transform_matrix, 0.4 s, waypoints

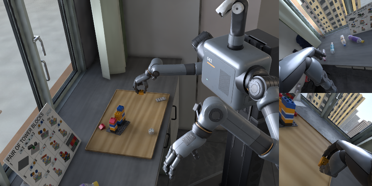R 260 -601 71, 2 -1 -100, 83 -56 2, 25, tips 16 24 123, 25 66 125, 6 66 125, -13 40 61. L 511 326 424, 0 0 -100, -100 0 0, 96, tips 17 13 122, 29 -106 123, 6 -107 125, -18 -107 121. Base. Camera 899 954 1240, -31 -76 -58, -91 42 -7
right matrix: 0.557 0.830 0.020 0.260 0.830 -0.557 -0.006 -0.601 0.006 0.020 -1.000 0.071; gripper: 0.025; thumb: 0.016 0.024 0.123; index: 0.025 0.066 0.125; middle: 0.006 0.066 0.125; ring: -0.013 0.040 0.061
left matrix: 0.000 -1.000 -0.001 0.511 -1.000 0.000 0.000 0.326 0.000 0.001 -1.000 0.424; gripper: 0.096; thumb: 0.017 0.013 0.122; index: 0.029 -0.106 0.123; middle: 0.006 -0.107 0.125; ring: -0.018 -0.107 0.121
base: 0.000 0.000 0.000

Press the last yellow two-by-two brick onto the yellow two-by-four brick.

right matrix: 0.625 0.780 0.016 0.326 0.780 -0.625 -0.002 -0.547 0.008 0.014 -1.000 0.117; gripper: 0.010; thumb: 0.021 0.058 0.111; index: 0.024 0.049 0.119; middle: 0.006 0.049 0.117; ring: -0.013 0.041 0.057
left matrix: 0.000 -1.000 -0.001 0.511 -1.000 0.000 -0.001 0.326 0.001 0.001 -1.000 0.424
